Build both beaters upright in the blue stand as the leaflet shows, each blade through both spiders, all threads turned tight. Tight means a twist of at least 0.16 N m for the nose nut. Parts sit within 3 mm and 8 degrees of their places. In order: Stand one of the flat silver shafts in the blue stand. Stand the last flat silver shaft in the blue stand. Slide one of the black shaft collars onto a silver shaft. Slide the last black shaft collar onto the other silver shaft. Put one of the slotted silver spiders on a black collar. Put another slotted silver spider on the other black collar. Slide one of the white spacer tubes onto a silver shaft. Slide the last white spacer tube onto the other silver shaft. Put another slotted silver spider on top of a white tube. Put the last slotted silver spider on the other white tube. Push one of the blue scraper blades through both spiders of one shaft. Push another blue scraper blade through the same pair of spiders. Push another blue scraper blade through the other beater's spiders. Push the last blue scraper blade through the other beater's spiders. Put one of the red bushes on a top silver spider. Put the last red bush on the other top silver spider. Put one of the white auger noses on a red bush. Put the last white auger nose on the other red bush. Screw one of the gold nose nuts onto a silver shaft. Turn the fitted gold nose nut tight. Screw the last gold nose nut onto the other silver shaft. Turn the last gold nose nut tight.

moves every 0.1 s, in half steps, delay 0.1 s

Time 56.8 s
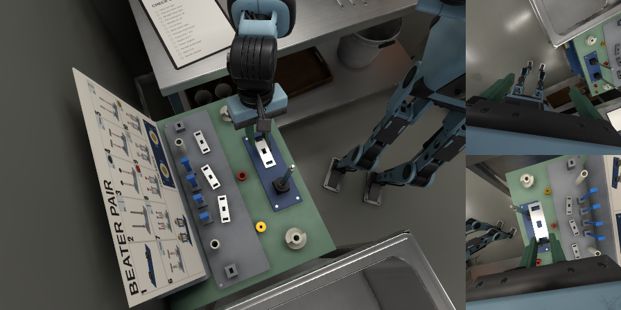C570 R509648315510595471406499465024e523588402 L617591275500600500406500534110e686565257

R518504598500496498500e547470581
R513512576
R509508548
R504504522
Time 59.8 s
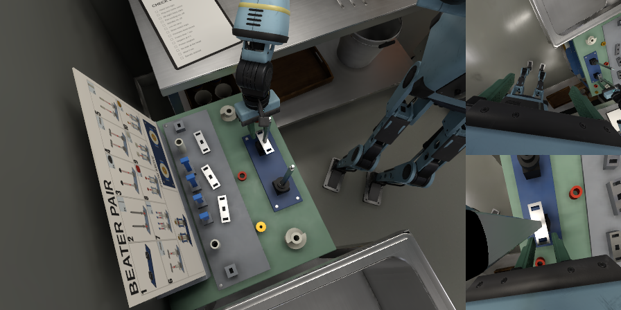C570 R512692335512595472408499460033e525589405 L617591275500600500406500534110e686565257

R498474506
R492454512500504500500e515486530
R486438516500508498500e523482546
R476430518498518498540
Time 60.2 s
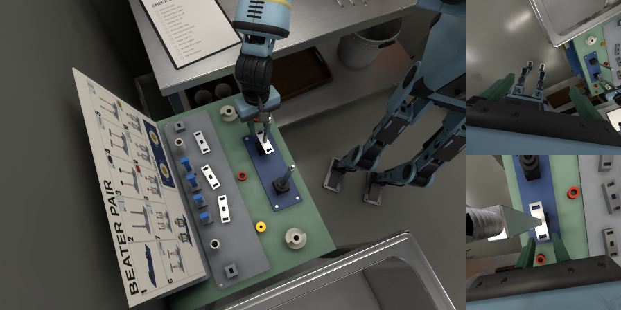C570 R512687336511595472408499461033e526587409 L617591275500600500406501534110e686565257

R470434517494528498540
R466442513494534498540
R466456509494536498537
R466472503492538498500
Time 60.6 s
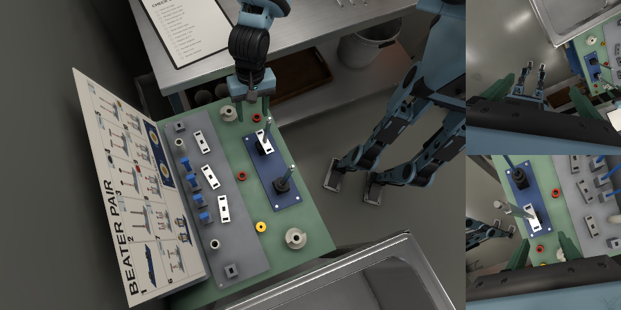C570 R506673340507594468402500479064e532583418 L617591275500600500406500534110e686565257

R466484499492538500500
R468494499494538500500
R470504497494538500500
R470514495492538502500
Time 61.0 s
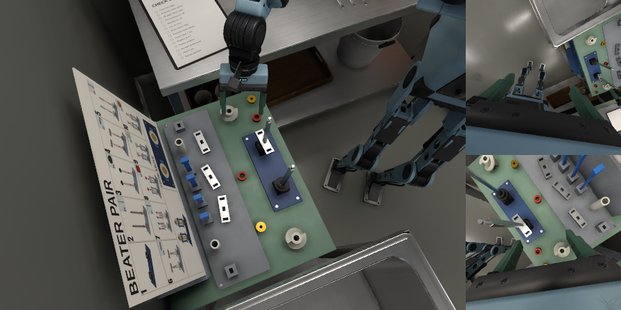C570 R499668341497592462400500508087e534581420 L617591275500600500406500534110e686565257

R470520491492538502500
R470526491494538502500
R470532489494538502500
R470536489494538504500
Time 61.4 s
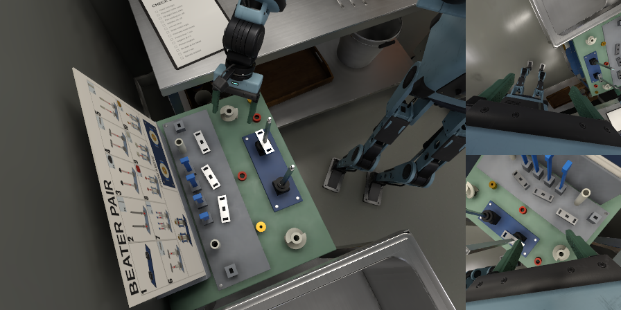C570 R492672339485590460407500536087e532581417 L617591275500600500406500534110e686565257

R468538489494538504500
R466540489494538504500
R462540489494538504500
R458542491494540506500
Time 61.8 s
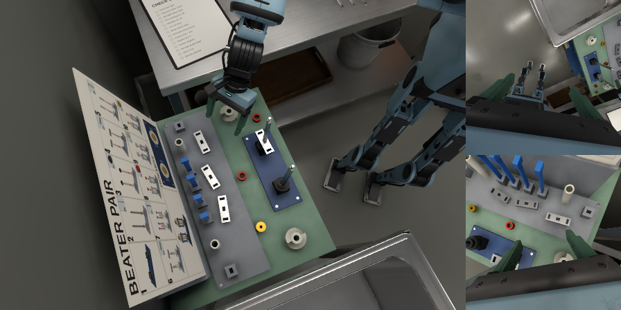C570 R485681336471588462420500561087e528585411 L617591275500600500406500534110e686565257

R454546491494540506500
R454546491496538506500
R454548493496538506500
R460540493496532506500
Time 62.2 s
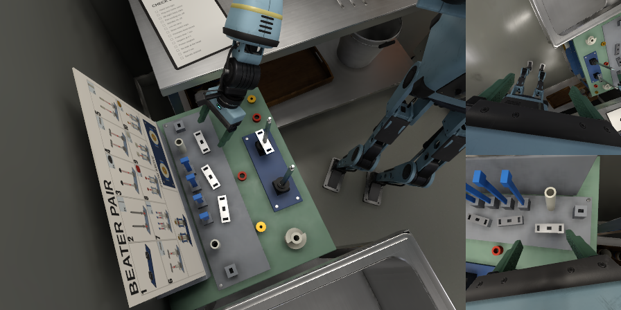C570 R475691335458585469441500581087e523592403 L617591275500600500406500534110e686565257

R472528496498522504500
R484516498498514502500
R494506500
hold
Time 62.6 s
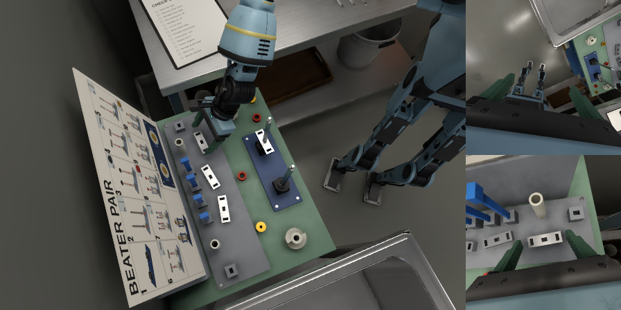C570 R468697333451583475456501590087e521597395 L617591275500600500406500534110e686565257

hold
R500516500502500500500
R500532500
R500530500
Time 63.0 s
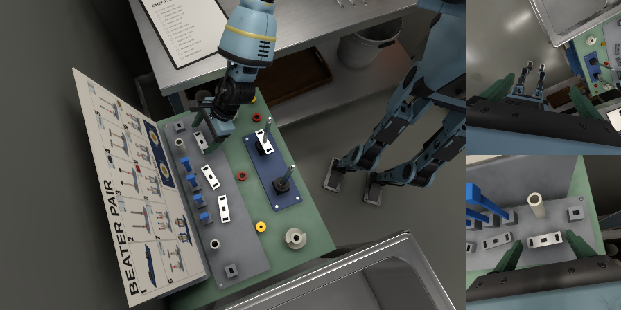C570 R468699333450583476457500590087e521597394 L617591275500600500406500534110e686565257

R500520500
hold
R500504500
hold
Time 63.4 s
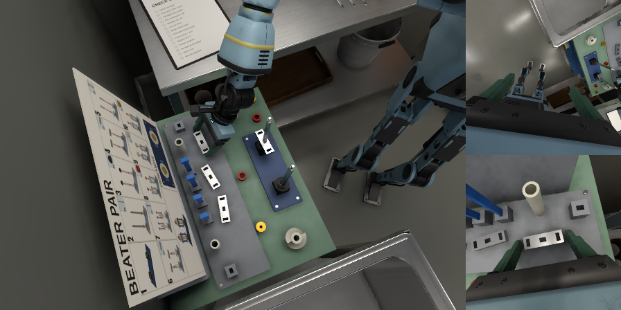C570 R468703333450584476457500590087e520600391 L617591275500600500406500534110e686565257

R500500500500500500460
R500500500500500500460
R500500500500500500460
R500500500500500500490
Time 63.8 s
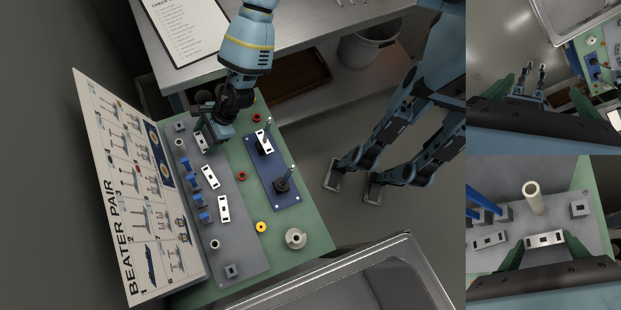C570 R468704333451584476457500590076e520600391 L617591275500600500406500534110e686565257

R500492500500500500490
R500476500500500500490
R506452496
R516424494
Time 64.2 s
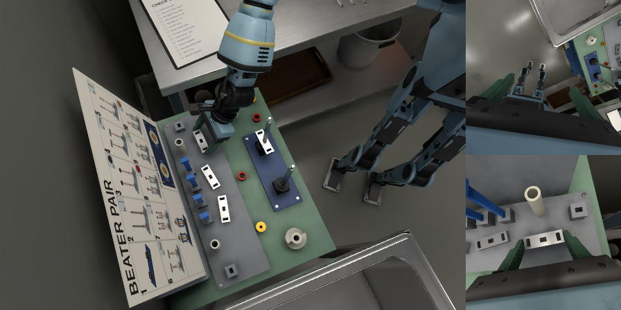C570 R468700333451584476457500590076e520599392 L617591275500600500406501534110e686565257

R528408488
R542408483500502500500e515474550
R552410477e517486546
R556414473e515488534
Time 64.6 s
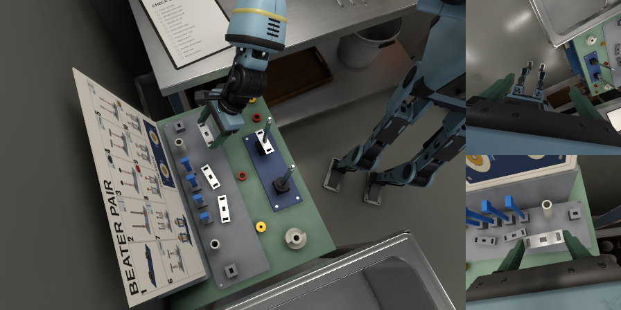C570 R476681331450584477458500591076e523592402 L617591275500600500406501534110e686565257

R560418471500502500500
R563422469
R565422463
R567428461500502500500
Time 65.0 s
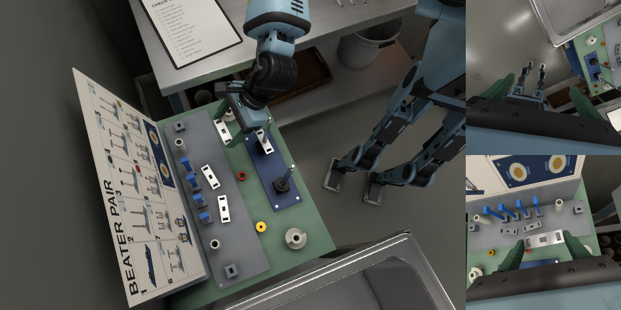C570 R489663324450584477458500591076e526590408 L617591275500600500406501534110e686565257

R571434455
R573442449500502500500
R577454445498502500500
R583470443498504500500
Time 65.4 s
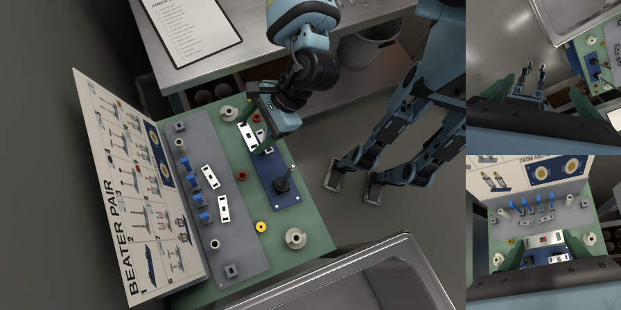C570 R504650314450584478460500591076e524590403 L617591275500600500406501534110e686565257

R585486443500504500500
R583502443
R569512453500502500500e487512416
R547512467
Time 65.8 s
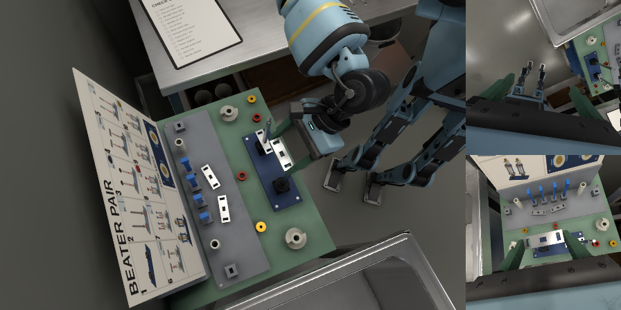C570 R522648302450584479461500592076e519594386 L617591275500600500406501534110e686565257

R528504482
hold
hold
R500500500
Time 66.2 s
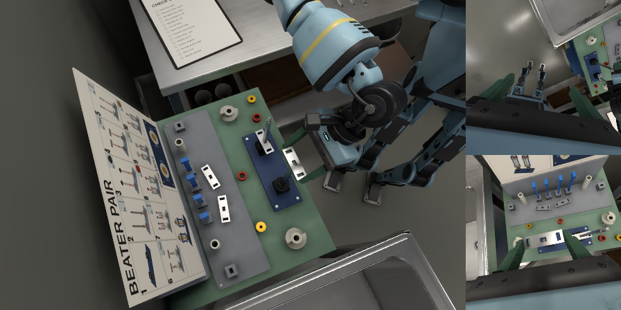C570 R527649299449584479462500593076e518595377 L617591275500600500406501534110e686565257

hold
R500506500
R500514500500500498500
R500522498
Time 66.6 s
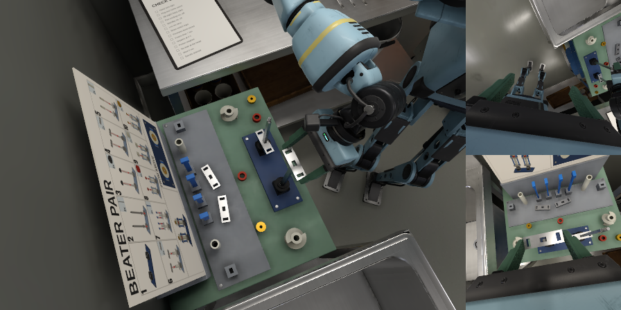C570 R527650299450584479462500593076e518595377 L617591275500600500406500534110e686565257

R500526498
R500530500
R500536500
R500552500502498500500
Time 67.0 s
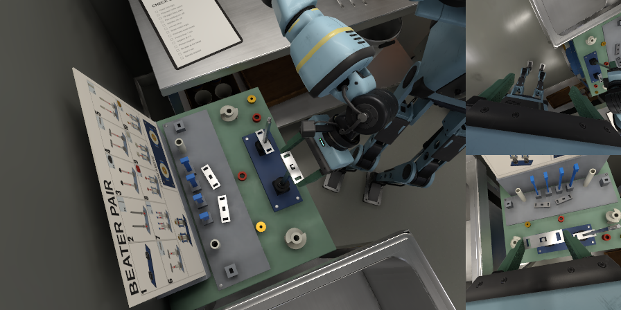C570 R527656298450584479462501593076e518597376 L617591275500600500406500534110e686565257

R502574502
R502586500500498500500
R500592500498496500500
R500590500
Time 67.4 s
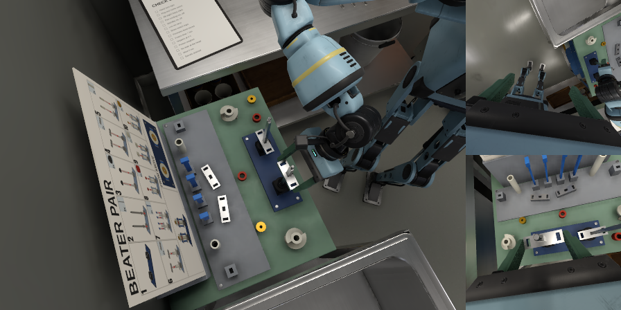C570 R527673298450584479461500592076e518602374 L617591275500600500406500534110e686565257

R500586502500498500500e506526478
R502568502500498500500e506520478
R502544500
R502524502
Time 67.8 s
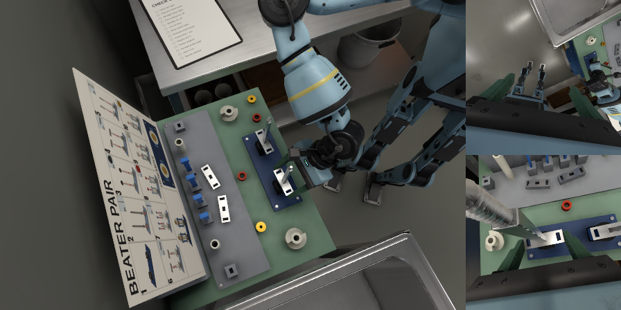C570 R527690298451584478459500591076e519607369 L617591275500600500406500534110e686565257

R500508500
hold
hold
hold
R500504500500500500510
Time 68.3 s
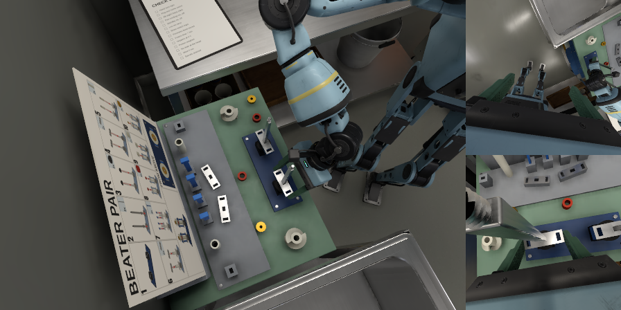C570 R527691298450584478459500591076e520609368 L617591276500600500406500534110e686565257

hold
hold
hold
R504492502
